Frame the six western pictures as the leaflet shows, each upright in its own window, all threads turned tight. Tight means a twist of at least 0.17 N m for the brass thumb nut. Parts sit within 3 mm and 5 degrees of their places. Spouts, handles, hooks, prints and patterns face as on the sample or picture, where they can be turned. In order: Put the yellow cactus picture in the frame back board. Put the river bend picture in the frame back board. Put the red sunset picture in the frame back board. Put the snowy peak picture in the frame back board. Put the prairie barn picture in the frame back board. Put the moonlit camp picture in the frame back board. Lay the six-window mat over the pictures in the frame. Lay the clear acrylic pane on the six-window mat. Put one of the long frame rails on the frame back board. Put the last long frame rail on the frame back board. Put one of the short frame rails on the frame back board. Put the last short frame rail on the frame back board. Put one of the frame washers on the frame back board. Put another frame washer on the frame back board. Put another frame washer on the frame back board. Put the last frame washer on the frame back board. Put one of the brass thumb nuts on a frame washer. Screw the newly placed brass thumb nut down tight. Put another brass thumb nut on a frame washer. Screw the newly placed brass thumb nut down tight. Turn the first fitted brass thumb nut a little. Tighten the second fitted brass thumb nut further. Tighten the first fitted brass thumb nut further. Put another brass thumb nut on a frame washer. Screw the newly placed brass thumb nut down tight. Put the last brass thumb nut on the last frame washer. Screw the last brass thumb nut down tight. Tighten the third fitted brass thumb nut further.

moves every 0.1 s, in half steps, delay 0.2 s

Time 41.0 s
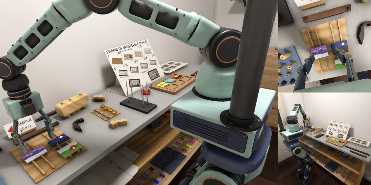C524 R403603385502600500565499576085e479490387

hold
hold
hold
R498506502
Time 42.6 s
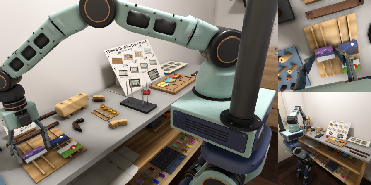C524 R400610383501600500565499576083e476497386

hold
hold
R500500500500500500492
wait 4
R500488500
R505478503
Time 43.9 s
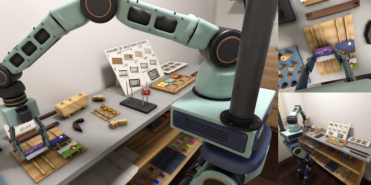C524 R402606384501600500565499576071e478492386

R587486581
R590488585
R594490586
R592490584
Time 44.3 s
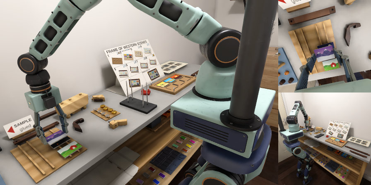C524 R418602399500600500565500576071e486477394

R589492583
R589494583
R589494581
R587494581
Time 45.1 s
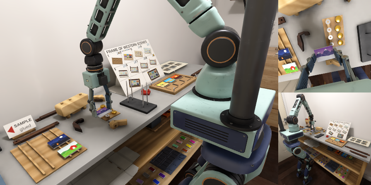C524 R460599437500600499564500576071e509458416

R589498583
R587498583
R581500584
R577500581
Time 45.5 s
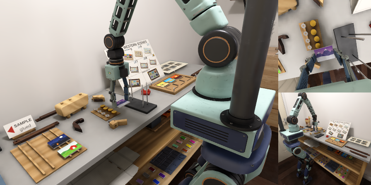C524 R480598455500600499565501576071e520455426

R573500584
R571500584
R579502585
R591502582
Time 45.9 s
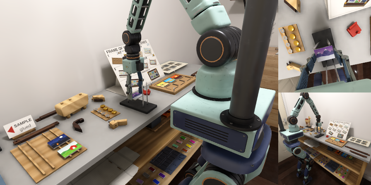C524 R494598471500600498565501576071e527456433

R595502584502502500500
R595502584
R593502582
R593502582
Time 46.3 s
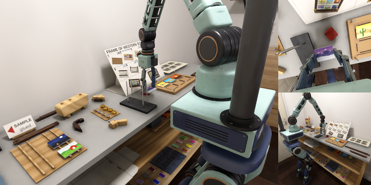C524 R513598489500600499565501576071e537458443

R590506578
R585512573
R571520560
R552524547
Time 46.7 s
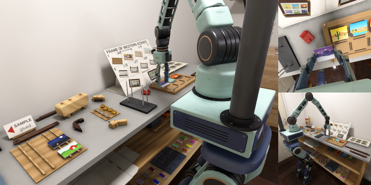C524 R536600509500600498566502575071e550465454

R534520530
R522514518
R510506508
hold
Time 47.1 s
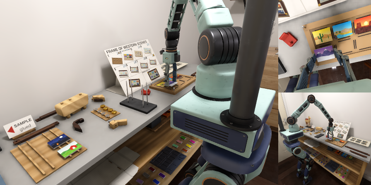C524 R546604517500600498566502575071e554469459

hold
hold
R498508500
R498516500
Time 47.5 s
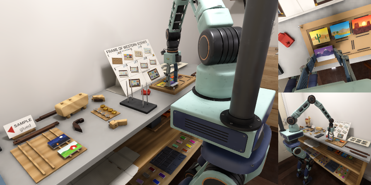C524 R547605518500600499566501575071e554470460

R500518500
R500514500
R500510500
R500506500
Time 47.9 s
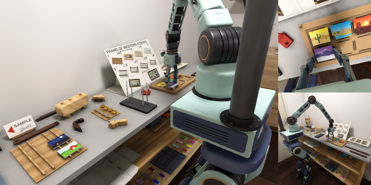C524 R547607518500600499566501575071e554472461

hold
R500502500
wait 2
R500502500500500500510
R500502500502500500506
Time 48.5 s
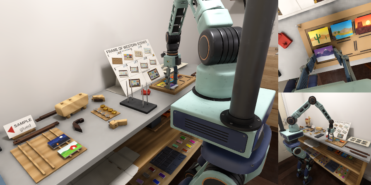C524 R547609518500600499566501575071e554472461

hold
hold
R500496500
R500484500
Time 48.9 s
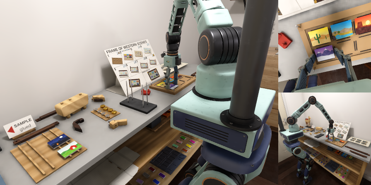C524 R547609518500600499566501575077e554472461

R490476490500500500508
R470474473
R449478455
R431482438
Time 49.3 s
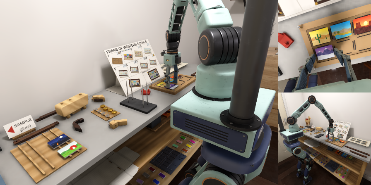C524 R546606517500600499566501575078e554470460

R421486426
R413486419
R408488416
R409488418
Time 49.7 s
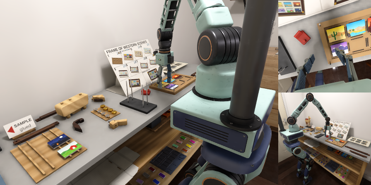C524 R532602505500600500566500575085e546463451

R408490416498498500500
R410492411
R414492411
R418494410
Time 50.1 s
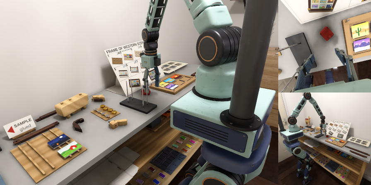C524 R512599487500600500565500576085e535457441

R419494408
R419496406
R418498404
R422500401
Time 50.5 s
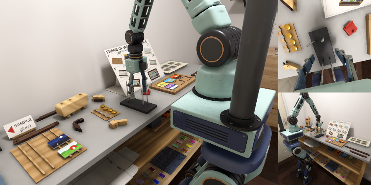C524 R494597467501600500565500576085e526454430

R424500403
R427502404
R426504402498498500500
R425504398
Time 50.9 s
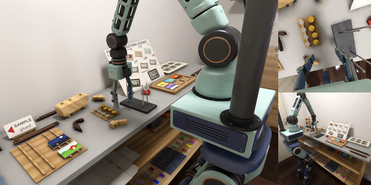C524 R475597443501600500565499576085e515454416

R426504402
R429508404
R429508404
R426510402
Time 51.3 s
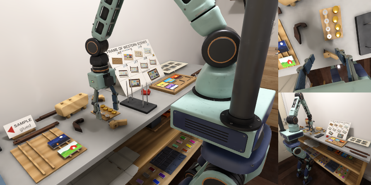C524 R459598422501600500565499576085e506457405

R429510406
R432512409
R440512420
R450510432
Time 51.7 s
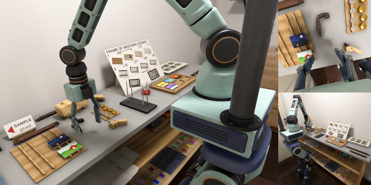C524 R445600403501600500565499576085e499462396

R464506452
R476504468
R487502484
R497502494
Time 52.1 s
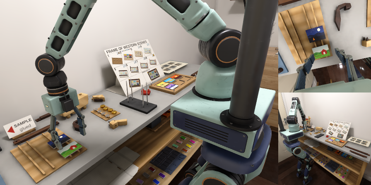C524 R434602388501600500565499576085e493468388

hold
hold
hold
R498506502
R498514502
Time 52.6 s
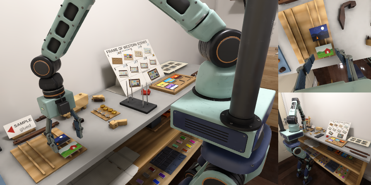C524 R432603386501600500565500576085e492469387

R498524502
R498528502
R498524502
R498516500
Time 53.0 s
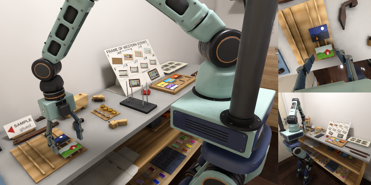C524 R432606387501600500565500576085e491471387

hold
R502502500
R502500500500500500479
hold
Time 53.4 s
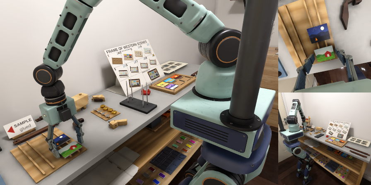C524 R431609387501600500565500576085e489473388

hold
hold
hold
hold
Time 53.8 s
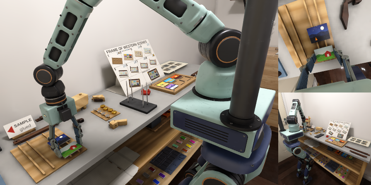C524 R432609387501600500565500576071e489473388

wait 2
R500488500
R501476506
R504474532
R506480562
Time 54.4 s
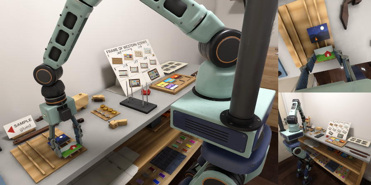C524 R431609387501600500565500576071e490473388

R509486592
R514488613
R518488625
R521488628
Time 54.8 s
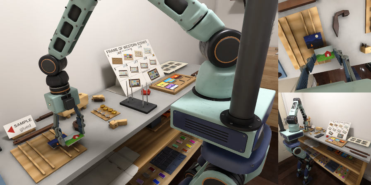C524 R433604399501600500565500576071e492469394

R524488628
R528488625
R534488626
R540488625
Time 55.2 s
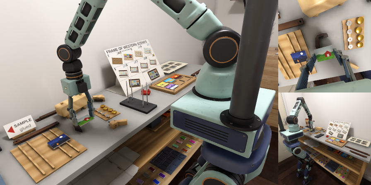C524 R437601426501600499565500576071e496468409

R545488620
R551488617502502500500
R559486615
R565484614
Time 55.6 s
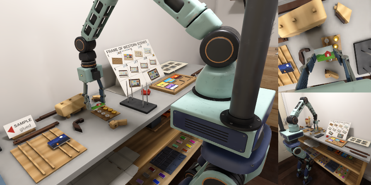C524 R447598456501600499565500576071e503468426

R569484607
R577486603
R582488598
R587494593
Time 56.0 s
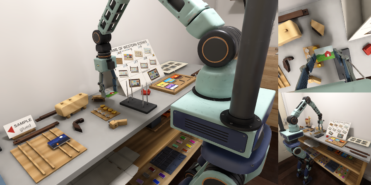C524 R460595478500600499565500576071e510468435

R595498590
R600504585
R603508578
R608512573
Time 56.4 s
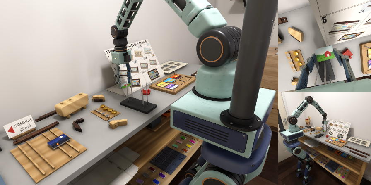C524 R482594501500600499565501576071e523468447

R609514567
R614514562
R616512555
R620512550
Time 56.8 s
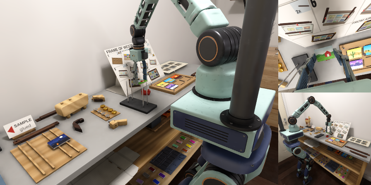C524 R505597516500600499565501576071e534471455

R623514546
R619516538502502500500
R619518534
R614520531
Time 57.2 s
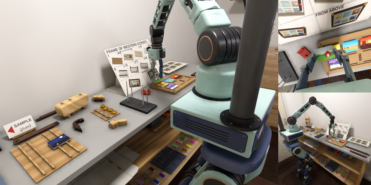C524 R528599525500600499565501576071e545473460

R596516524
R577514520
R551510513
R530506508
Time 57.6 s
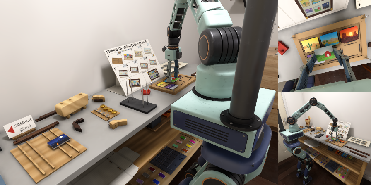C524 R552603532499600499566501575071e557477465

R515502503
hold
hold
hold
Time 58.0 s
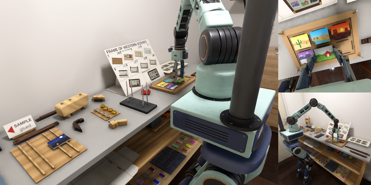C524 R561605534500600500566501575071e561479466

R500508498
R500516498
R500518498498500500500
R498514500
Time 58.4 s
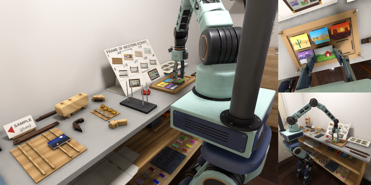C524 R561606534500600500566500575071e561479466

R500510500
R500508500
hold
hold
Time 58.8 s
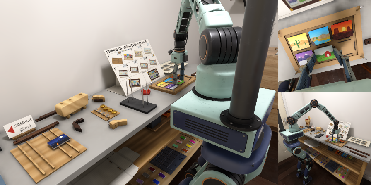C524 R560608534500600499566501575071e561481468

R500500500500500500510
R500500500500500500506
hold
hold
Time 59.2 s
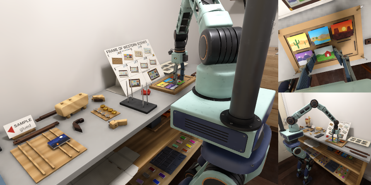C524 R560609534500600499566501575076e561481468

hold
R498488500
R495478497502500500508
R480474479
R460478461
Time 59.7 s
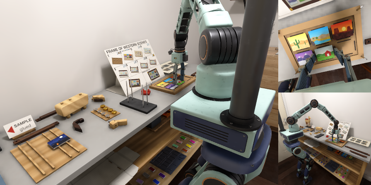C524 R560607534500600499566501575077e561479467

R436480441
R418486424
R410486415
R408488414
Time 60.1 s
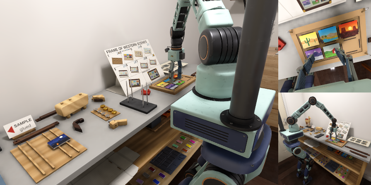C524 R552603526500600500566500575085e557473462

R410488413
R406490412
R406490412
R408492414498498500500
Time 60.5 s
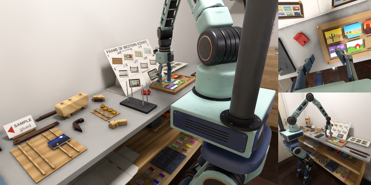C524 R532600507500600500566500575085e546463451

R408492412
R405494410
R408496414498500500500
R408498412
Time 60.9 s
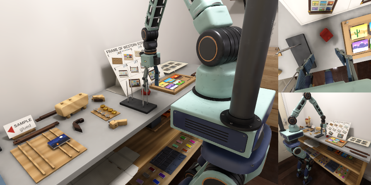C524 R512598488500600500565500576085e535457441

R408498412
R406498412
R408500414
R406500412
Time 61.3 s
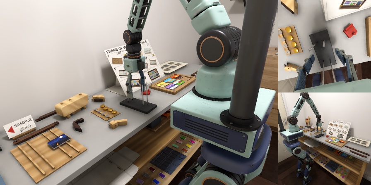C524 R492597469501600500565500576085e524455430

R406502412
R406504412
R408504414498498500500
R406506412
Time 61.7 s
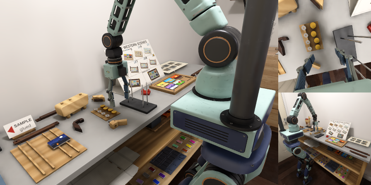C524 R471597450501600500565499576085e514457420

R406506414
R406508412
R406510412
R408510416
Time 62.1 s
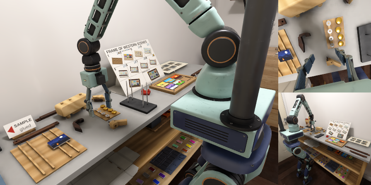C524 R451599431502600500565499576085e503462411

R413510419
R417510420
R430510434
R443508448
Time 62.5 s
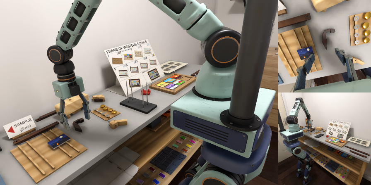C524 R430601412502600500565499576085e492470401

R461506467
R478504480
R490502490
hold
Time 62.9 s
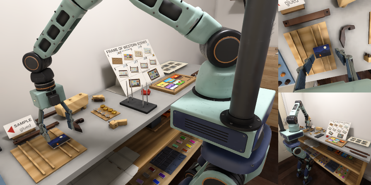C524 R417603400502600500565499576085e485479394

hold
hold
hold
R498506502
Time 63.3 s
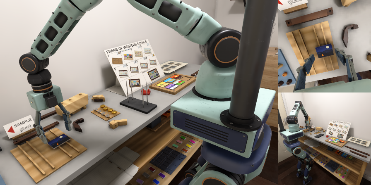C524 R416603399501600500565499576085e485479394

R498514502
R498524502
R498528502
R500524502
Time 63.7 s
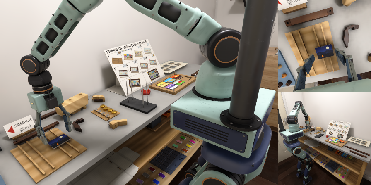C524 R416605399501600500565500576085e484480394

R500516500
hold
hold
R500500500500500500479
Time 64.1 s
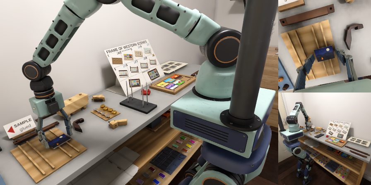C524 R416609400501600500565500576085e483483395

hold
hold
hold
hold
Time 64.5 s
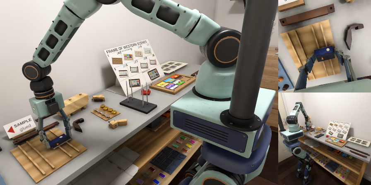C524 R416610400501600500565500576071e483483395

hold
R500500500500500500492
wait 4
R500488500
R503476506
R514470528
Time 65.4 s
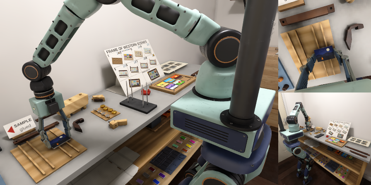C524 R416609400501600500565500576071e483483395

R525468556
R536468583
R546466601500500500500
R552466610
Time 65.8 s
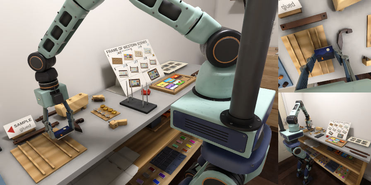C524 R420603408501600500565500576071e486478398

R556464611
R560464611
R562464608
R564464610
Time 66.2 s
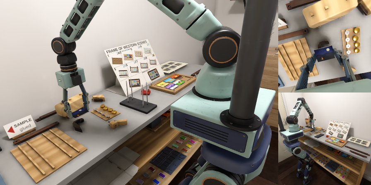C524 R433594435500600499565501576071e497468412

R567462605
R571460603
R574460600
R576462599
